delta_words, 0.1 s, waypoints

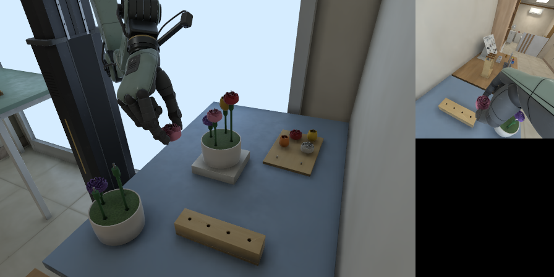R -90 269 466, 37 92 -14, -38 0 -93, 19, tips 19 30 149, 20 82 150, 8 54 76, -14 52 67. Camera 525, -3 53 85, 100 5 0

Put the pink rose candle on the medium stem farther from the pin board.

R left 49 down 1 near 17 ccw 1 close 16t501511497i502487497m500500500r500500500
